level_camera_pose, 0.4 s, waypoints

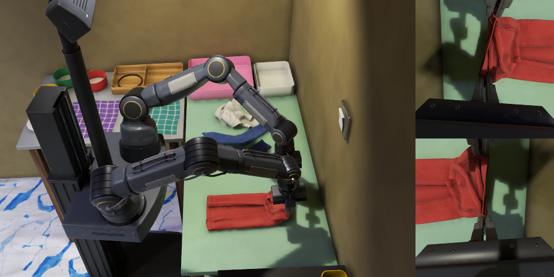R 208 1285 1001, 10 99 8, 99 -10 2, 4. L 209 1285 1133, 6 99 -9, -100 6 -2, 4. Base. Camera 1368, -4 68 73, 100 6 0
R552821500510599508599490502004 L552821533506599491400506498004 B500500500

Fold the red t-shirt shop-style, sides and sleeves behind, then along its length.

R537814500518598508598482503005 L538814533515599492401515498000
